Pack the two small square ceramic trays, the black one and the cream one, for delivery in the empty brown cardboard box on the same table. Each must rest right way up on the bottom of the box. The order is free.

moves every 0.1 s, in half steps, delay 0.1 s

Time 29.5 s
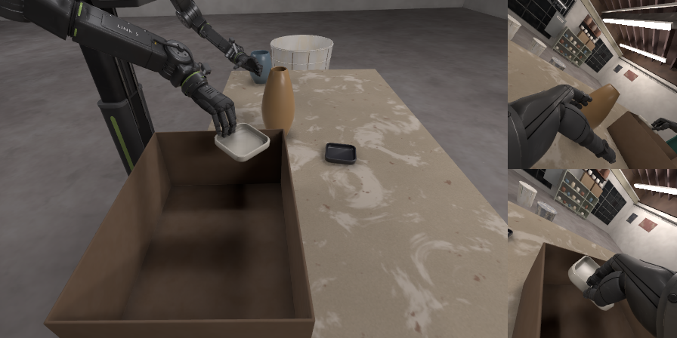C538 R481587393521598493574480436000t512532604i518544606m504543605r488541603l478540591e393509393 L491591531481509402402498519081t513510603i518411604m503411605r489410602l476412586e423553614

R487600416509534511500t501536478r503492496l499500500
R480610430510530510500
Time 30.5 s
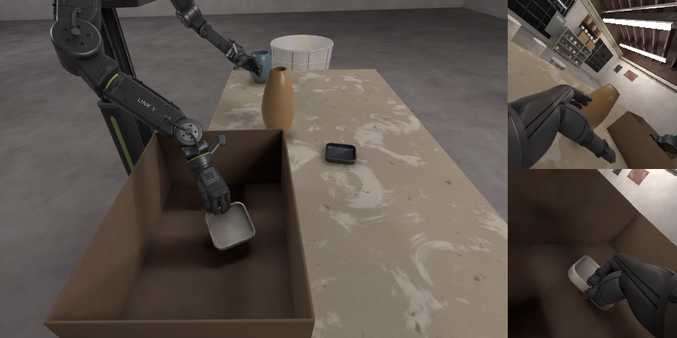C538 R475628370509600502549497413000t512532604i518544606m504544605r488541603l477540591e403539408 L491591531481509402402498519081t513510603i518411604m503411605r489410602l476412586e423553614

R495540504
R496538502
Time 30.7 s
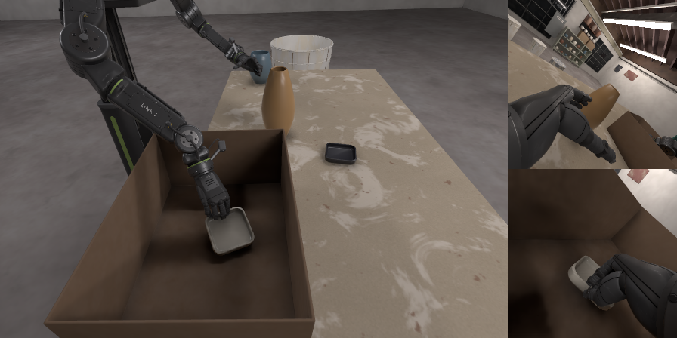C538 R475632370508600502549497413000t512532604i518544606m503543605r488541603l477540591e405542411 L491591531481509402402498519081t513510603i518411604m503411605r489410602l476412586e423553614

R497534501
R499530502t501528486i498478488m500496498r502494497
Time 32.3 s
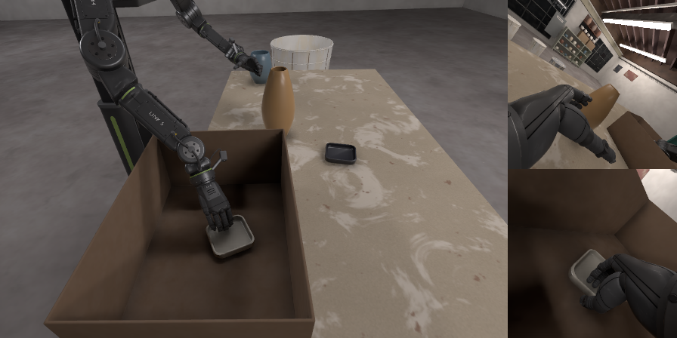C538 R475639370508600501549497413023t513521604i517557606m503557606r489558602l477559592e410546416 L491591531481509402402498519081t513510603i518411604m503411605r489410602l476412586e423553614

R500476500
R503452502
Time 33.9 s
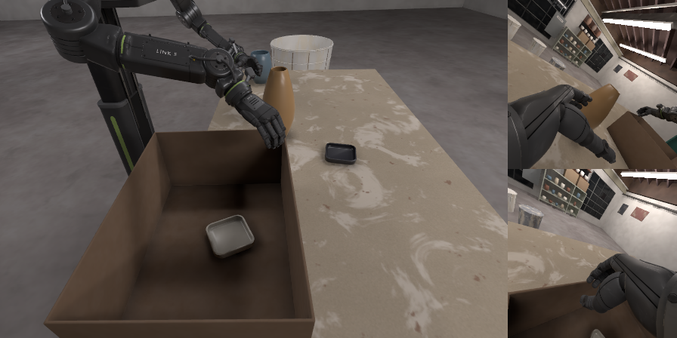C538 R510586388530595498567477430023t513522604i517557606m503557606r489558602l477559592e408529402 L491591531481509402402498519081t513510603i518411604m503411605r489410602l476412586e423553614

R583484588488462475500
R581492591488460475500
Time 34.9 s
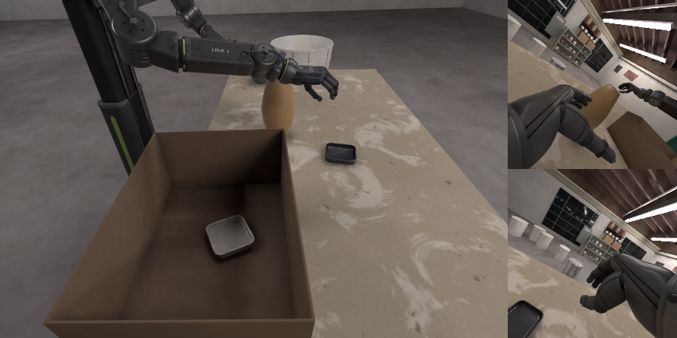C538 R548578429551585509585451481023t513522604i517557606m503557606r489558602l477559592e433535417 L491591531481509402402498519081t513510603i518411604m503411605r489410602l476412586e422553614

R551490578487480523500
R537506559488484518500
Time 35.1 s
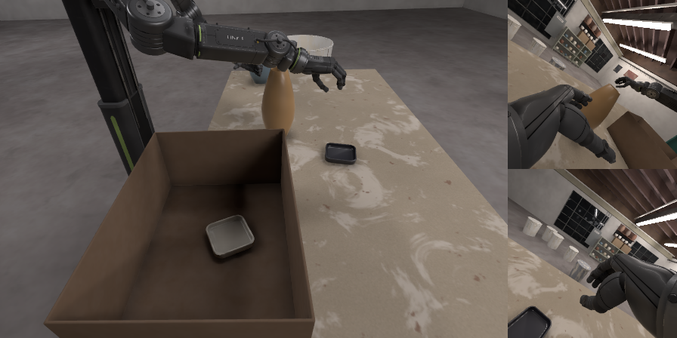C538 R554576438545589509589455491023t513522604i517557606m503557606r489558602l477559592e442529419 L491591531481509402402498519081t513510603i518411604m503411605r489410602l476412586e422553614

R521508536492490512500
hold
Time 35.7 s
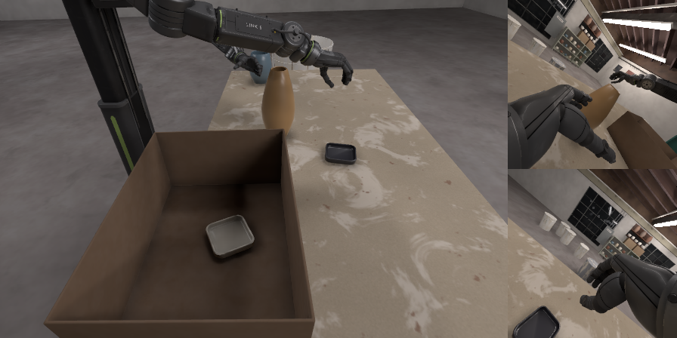C538 R559577446537593508593463499023t513522604i517557606m503557606r489558602l477559592e451523424 L491591531481509402402498519081t513510603i518411604m503411605r489410602l476412586e422553614

hold
R497502501 L497498501
R497506501e503506502 Le501506506
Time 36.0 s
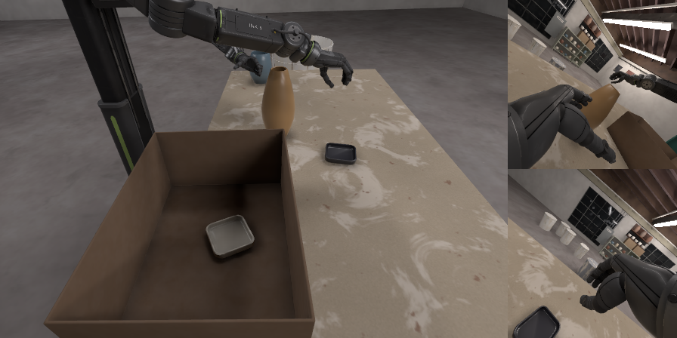C538 R559577446537593508593463499023t513522604i517557606m503557606r489558602l477559592e451523424 L491591531481509402402498519081t513510603i518411604m503411605r489410602l476412586e422553614

R497512501e503512502
R497518501e503518502 Le502514511
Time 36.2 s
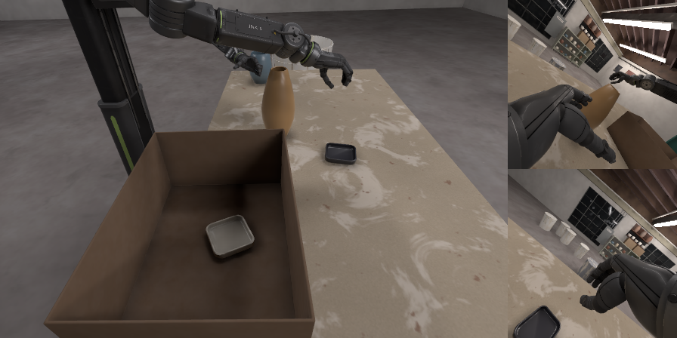C538 R559578446537593508593463499023t513522604i517557606m503557606r489558602l477559592e452524424 L491591531481509402402498519081t513510603i518411604m503411605r489410602l476412586e422553614

R497522501e503524502 L499496502e503514514
R497528501e503530502 Le503518517
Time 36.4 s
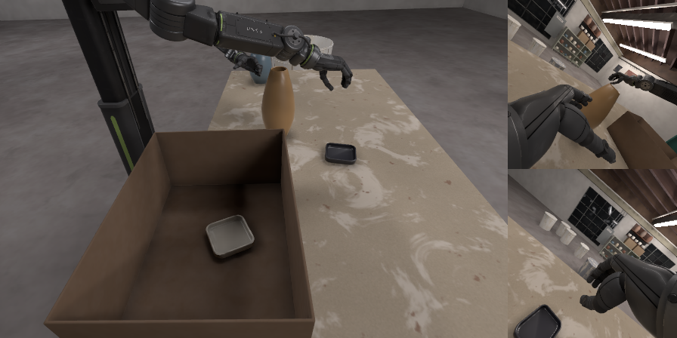C538 R559580446537593507593463499023t513522604i517557606m503557606r489558602l477559592e452525424 L490591531481509402402498519081t513510603i518411604m503411605r489410602l476412586e422554615

R497532501e503534502 Le504520519
R497536501e503538502 Le504524519
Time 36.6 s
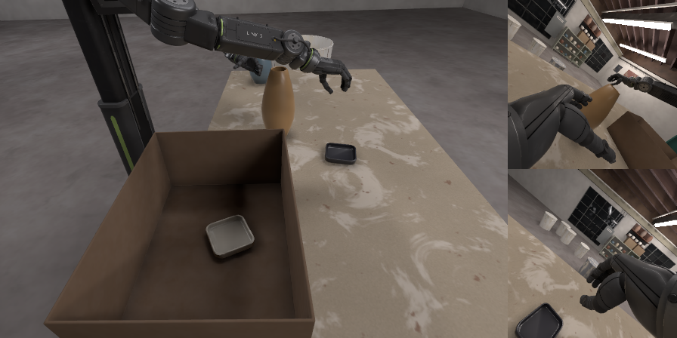C538 R559583446537593508593463499023t513522604i517557606m503557606r489558602l477559592e452528424 L491591531481509402402498519081t513510603i518411604m503411605r489410602l476412586e422555617

R497540501e503542502 Le505524521
R497544501e502546504 Le507526522
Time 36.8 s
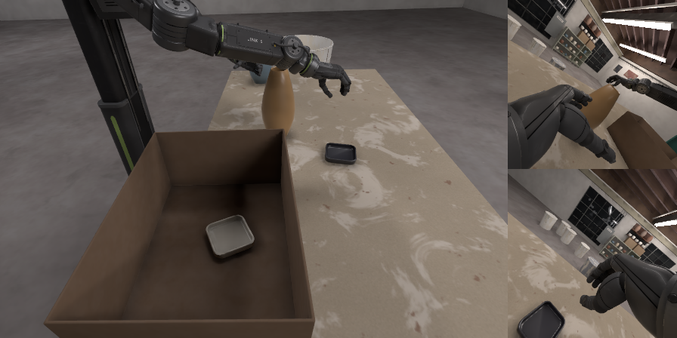C538 R559586446537593508593463499023t513522604i517557606m503557606r489558602l477559592e452531424 L491591531481509402402498519081t513510603i518411604m503411605r489410602l476412586e422557619

R497546501e502548504 Le507528522
R497548501e502550504 Le507528522
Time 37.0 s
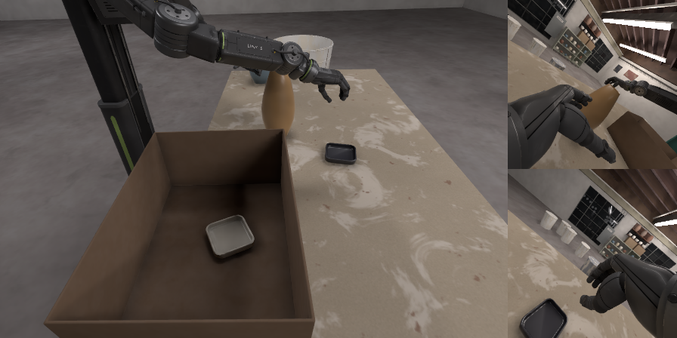C538 R559590446537593508593463499023t513522604i517557606m503557606r489558602l477559592e452535424 L491591531481509402402498519081t513510603i518411604m503411605r489410602l476412586e423559621

R497552501e504552505 Le509528523
R497554501e504554505 Le511528522
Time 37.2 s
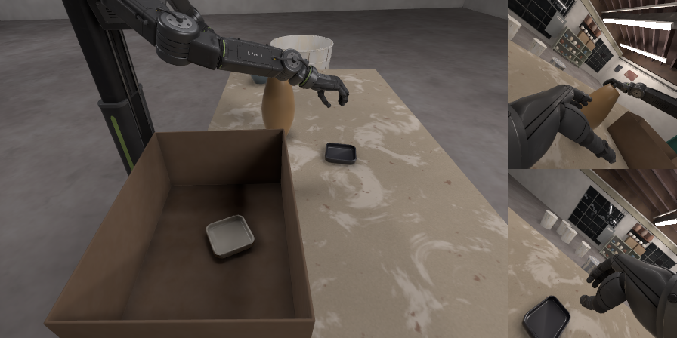C538 R559594446537593508593463499023t513522604i517557606m503557606r489558602l477559592e452539424 L491591531481509402402498519081t513510603i518411604m503411605r489410602l476412586e423562623

R497554501e504554505 L498498499e511528522
R497554501e504554505 Le513526521
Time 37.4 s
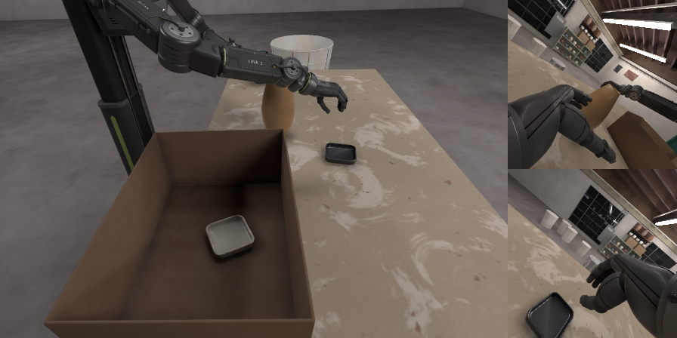C538 R559599446537593508593463499023t513522604i517557606m503557606r489558602l477559592e452544424 L491591531481509402402498519081t513510603i518411604m503411605r489410602l476412586e424564625

R497554501e504554505 Le511526520
R497554501e504554505 Le511526520
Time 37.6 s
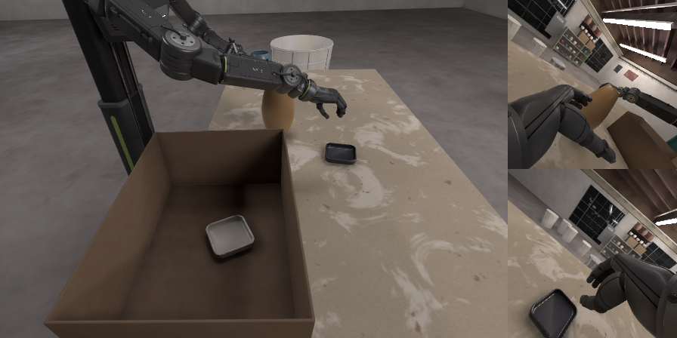C538 R559604446537593508593463499023t513522604i517557606m503557606r489558602l477559592e452548425 L491591531481509402402498519081t513510603i518411604m503411605r489410602l476412586e425566627

R497554501e502554504 Le514526519
R497552501e503554502 Le514524519
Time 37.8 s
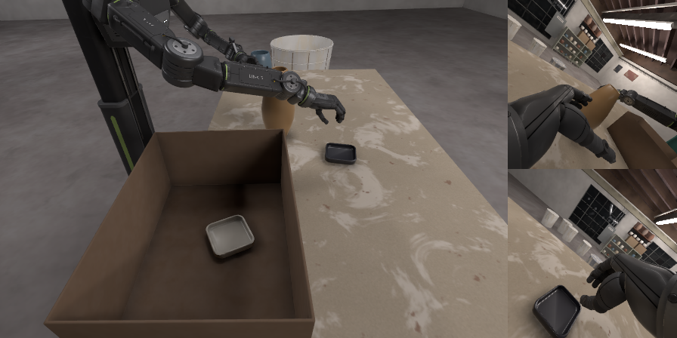C538 R559609446537593508593463499023t513522604i517557606m503557606r489558602l477559592e452553425 L491591531481509402402498519081t513510603i518411604m503411605r489410602l476412586e425568629

R497548501e502552501 Le515524517
R497546501e502550501 L497500501e513524516
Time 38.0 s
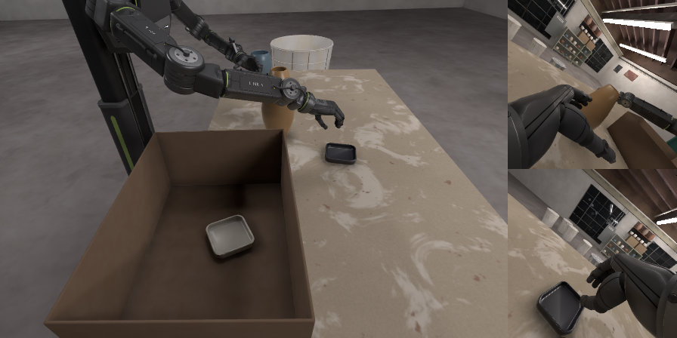C538 R559614446537593508593463499023t513522604i517557606m503557606r489558602l477559592e452558425 L491591531481509402402498519081t513510603i518411604m503411605r489410602l476412586e427570631

R497542501e503548499 Le513522516
R497538501e501544498 Le514520515
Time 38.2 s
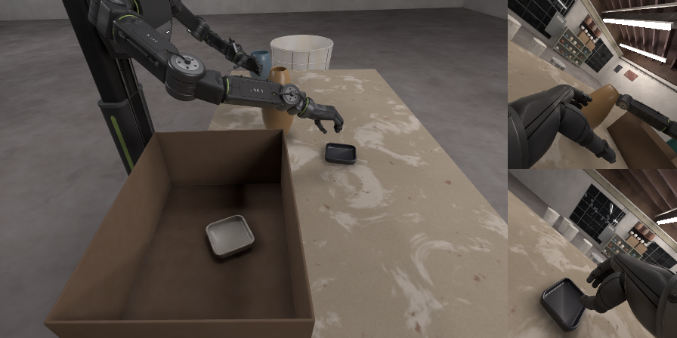C538 R559618446537593508593463499023t513522604i517557606m503557606r489558602l477559592e452562425 L491591531481509402402498519081t513510603i518411604m503411605r489410602l476412586e428572632

R497534501e503540499 Le514518512
R498530499e502534501 Le510514510
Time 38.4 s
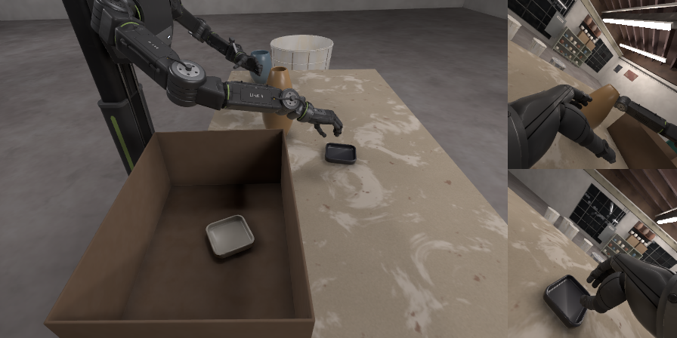C538 R559621446537593507593463499023t513522604i517557606m503557606r489558602l477559592e452566424 L491591531481509402402498519081t513510603i518411604m503411605r489410602l476412586e429574634

R497526501e503528502 Le508512506
R497520501e502522504 L497500501
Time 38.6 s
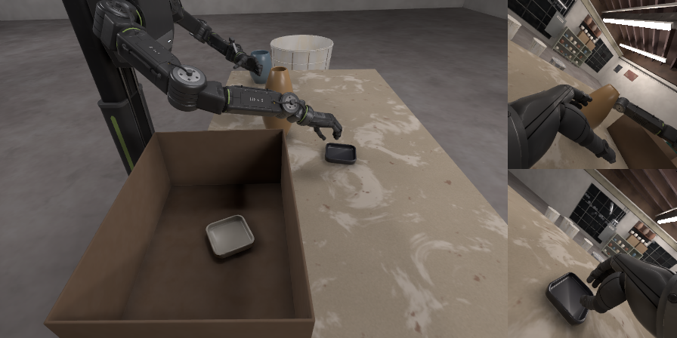C538 R559624446537593507593463499023t513522604i517557606m503557606r489558602l477559592e452569424 L491591531481509402402498519081t513510603i518411604m503411605r489410602l476412586e430575635

R497514501e502516504
R497510501e502510504
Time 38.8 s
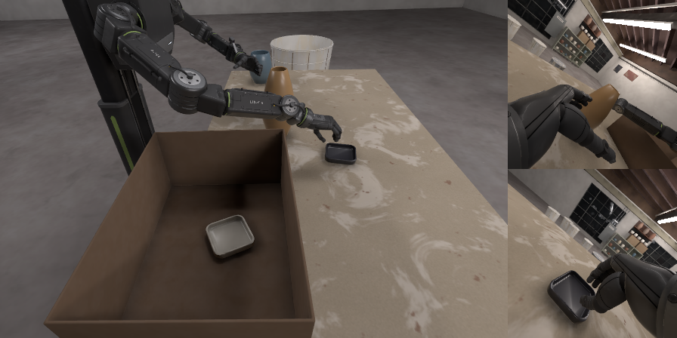C538 R559626446537593507593463499023t513522604i517557606m503557606r489558602l477559592e452571424 L491591531481509402402498519081t513510603i518411604m503411605r489410602l476412586e430576635

hold
hold
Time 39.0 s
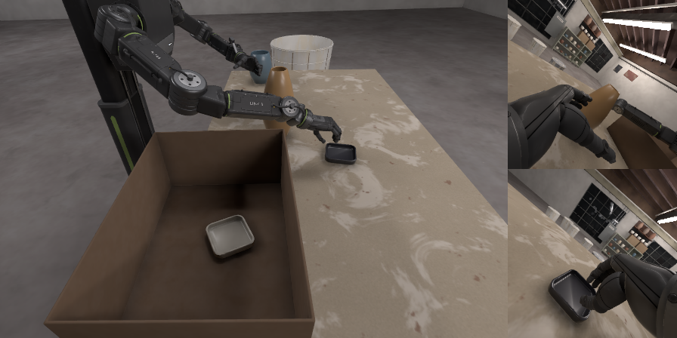C538 R559627446537593508593463499023t513522604i517557606m503557606r489558602l477559592e452572424 L490591531481509402402498519081t513510603i518411604m503411605r489410602l476412586e430576636

hold
R499500502
R500512510
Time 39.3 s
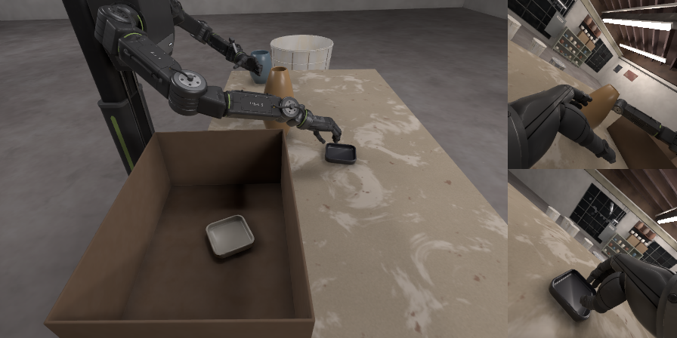C538 R559627446537593508593463499023t513522604i517557606m503557606r489558602l477559592e452573424 L491591531481509402402498519081t513510603i518411604m503411605r489410602l476412586e430576636

R502526518
R503542521500498500500
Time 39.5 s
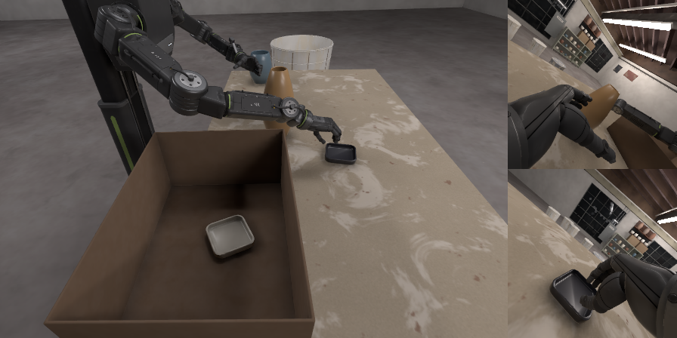C538 R559628447537593508593463499023t513522604i517557606m503557606r489558602l477559592e452573425 L490591531481509402402498519081t513510603i518411604m503411605r489410602l476412586e430576636

R503552521
R500552514
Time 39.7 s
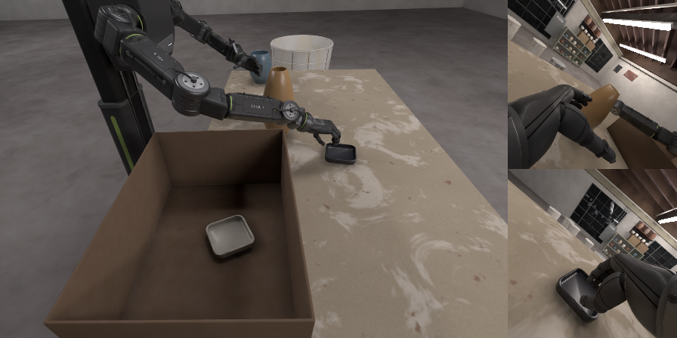C538 R560632448537593508593463500023t513522604i517557606m503557606r489558602l477559592e453575427 L491591531481509402402498519081t513510603i518411604m503411605r489410602l476412586e430576636

R499546509497500501500 L498500499
R498538503
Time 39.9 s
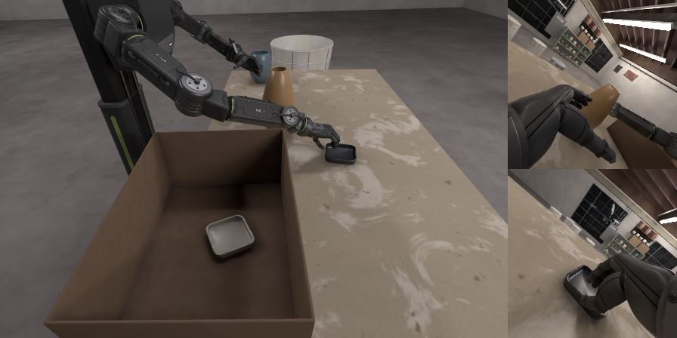C538 R560636450537593508593463500023t513522604i517557606m503557606r489558602l477559592e454577431 L491591531481509402402498519081t513510603i518411604m503411605r489410602l476412586e430576636

R497528501
R497516501
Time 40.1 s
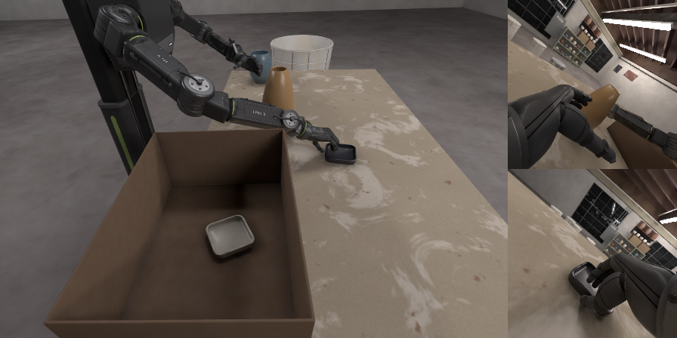C538 R560640450537593507593463501023t513522604i517557606m503557606r489558602l477559592e454578434 L491591531481509402402498519081t513510603i518411604m503411605r489410602l476412586e430577636

R497506501
hold
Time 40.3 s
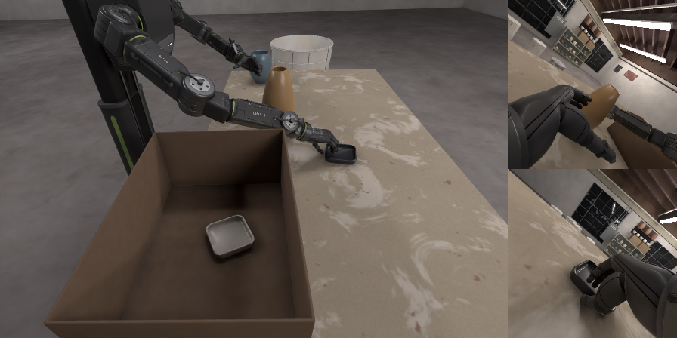C538 R560641450537593507593463501022t512523604i517557606m503557606r489558602l477559592e455579435 L490591531481509402402499519081t513510603i518411604m503411605r489410602l476412586e430577636

Rt500501501i500496500m500496500r500498500l500497500
Rt500503501i500493500m500494500r500495500l500495500
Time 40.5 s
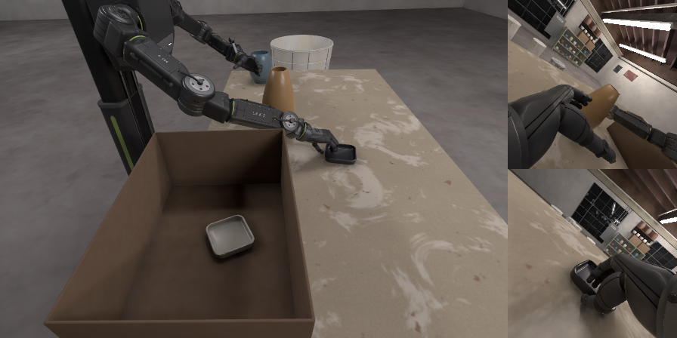C538 R560641450537593507593463501021t512523604i517557606m503557606r489558602l477559592e455579435 L490591531481509402402499519081t513510603i518411604m503411605r489410602l476412586e430577636

Ri500493500m500494500l500495500
Rt500504500i500493499m500494499r500495500l500495500
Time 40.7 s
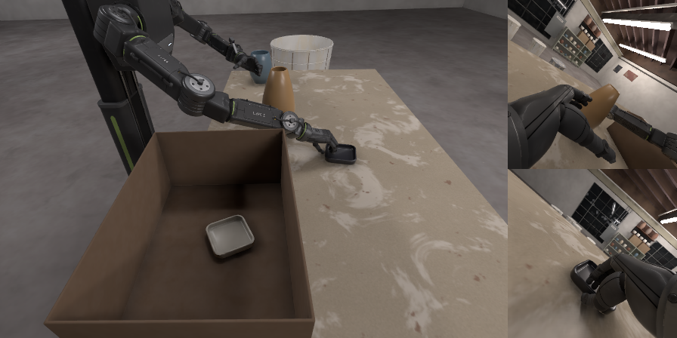C538 R560641450536593507593463501014t513526604i517552606m503552606r489554602l477555592e455579435 L490591531481509402402498519081t513510603i518411604m503411605r489410602l476412586e430577636

Rt500504500i500493499m500494499r500495500l500495500
Rt500499500i500494500m500494500r500495500l500495500
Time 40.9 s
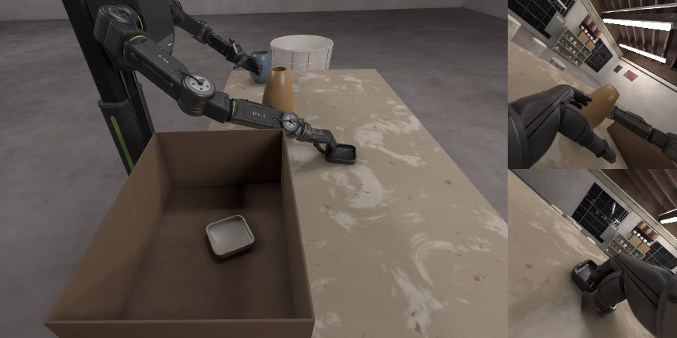C538 R560641450536593507593463501008t513528604i517548605m503549605r489552602l477552592e455579435 L491591531481509402402498519081t513510603i518411604m503411605r489410602l476412586e430577636

Ri500498500m500495500r500495500l500494500
Rt500501500m501500500r500494500l500493500
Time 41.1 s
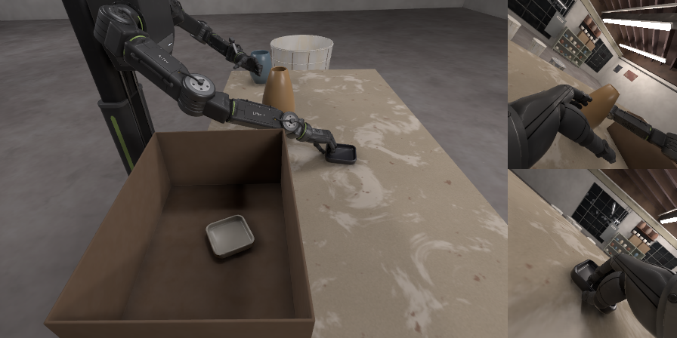C538 R560641450537593507593463501005t513528604i517546606m503545605r489548602l476549592e455579435 L491591531481509402402498519081t513510603i518411604m503411605r489410602l476412586e430577636

Rt501516495i500491496m501498498r500493500
Rt504530485i499484492m501494496
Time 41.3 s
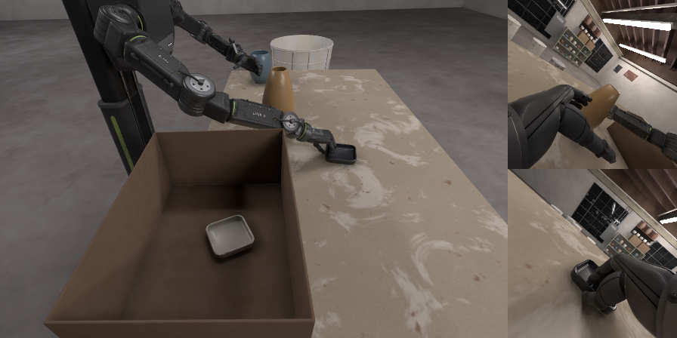C538 R560641450537593507593463501004t513529604i517546606m504545605r489545602l476545592e455579435 L491591531481509402402498519081t513510603i518411604m503411605r489410602l476412586e430577636

Rt505537477i498478488m500491495
Rt505534478i498477487m500491495
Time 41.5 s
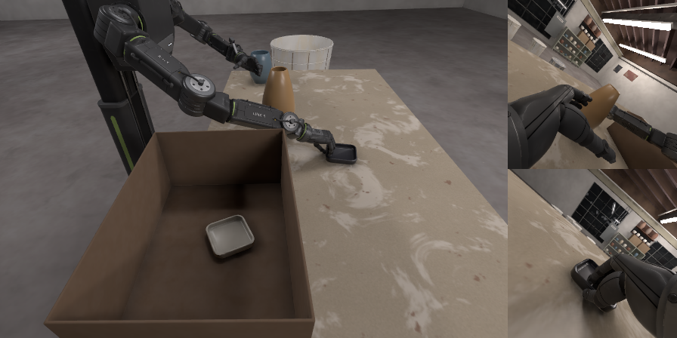C538 R560641450536593507593463501000t514533603i518546606m504544604r489541602l477543592e455579435 L491591531481509402402498519081t513510603i518411604m503411605r489410602l476412586e430577636

Rt504533479i498476487m500490495r500498500l500499500
hold
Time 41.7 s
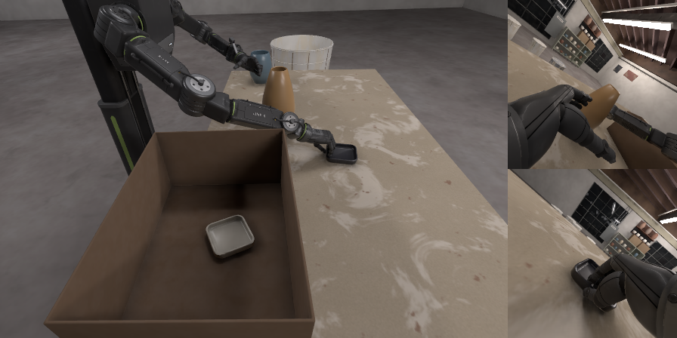C538 R560641450537593507593463501000t514534603i517546606m503544604r489541602l477543592e455579435 L491591531481509402402498519081t513510603i518411604m503411605r489410602l476412586e430577636

Rr502493497
hold
hold
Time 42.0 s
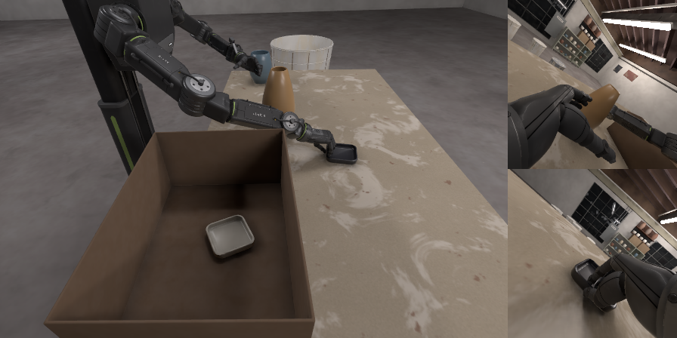C538 R560641450537593507593463501000t514533603i517546606m501543604r490540602l477542592e455579435 L491591531481509402402498519081t513510603i518411604m503411605r489410602l476412586e430577636

hold
hold
R496498499
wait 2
Rt503533480m503491495
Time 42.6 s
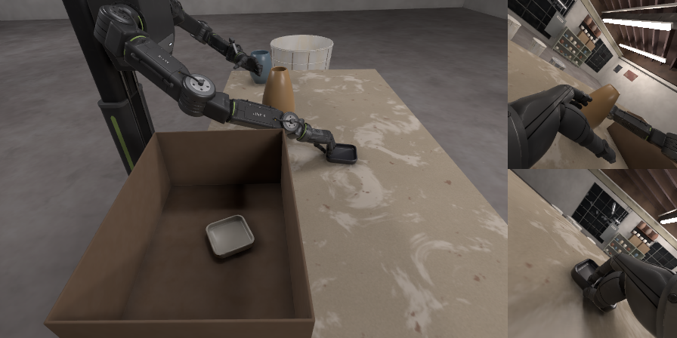C538 R560641450537593507593463501000t514533603i517546605m501543604r490540602l477542592e455579435 L491591531481509402402498519081t513510603i518411604m503411605r489410602l476412586e430577636

hold
hold
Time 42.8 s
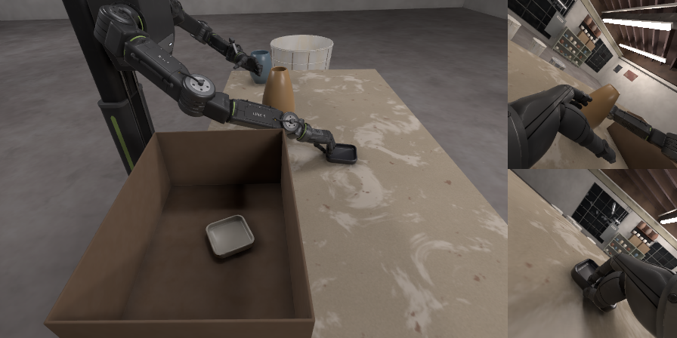C538 R560641450537593507593463501000t514533603i517546606m503543604r490540602l477542592e455579435 L491591531481509402402498519081t513510603i518411604m503411605r489410602l476412586e430577636

R497484498
R495466494m498492496r500495497
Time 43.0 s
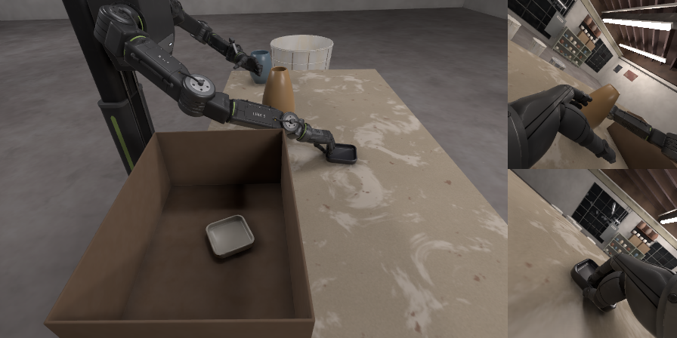C538 R560641450537593507593463501000t514533603i517546605m506543604r490540602l477542592e455579435 L491591531481509402402498519081t513510603i518411604m503411605r489410602l476412586e430577636

R493444486
R492430476t502532480i498475486m499491495
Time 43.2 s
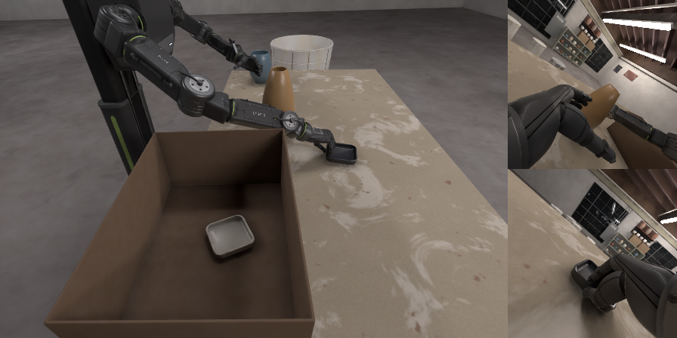C538 R560640449536593507593464501000t514534603i517546606m505543604r490539602l477542592e454578433 L491591531481509402402498519081t513510603i518411604m503411605r489410602l476412586e430577636

R490418462501498498500
R486414449
